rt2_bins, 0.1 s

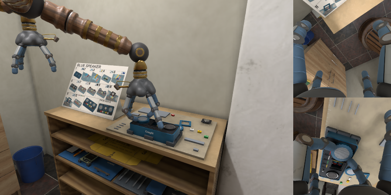R 596 -287 67, -6 -8 -100, 77 -63 0, 50, tips 0 -35 166, 131 0 169, 0 34 166, -131 0 169. L 610 297 262, 0 0 -100, 0 -100 0, 195, tips 0 110 179, 110 0 179, 0 -110 179, -110 0 179. Camera -52 -509 373, 91 29 -29, 30 -95 1

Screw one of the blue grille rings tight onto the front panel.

0 128 128 129 128 128 128 185 128 127 129 127 128 128 128 128 129 128 128 128 128 128 128 128 128 128 0 128 128 128 128 128 128 128 128 128 128 128 128
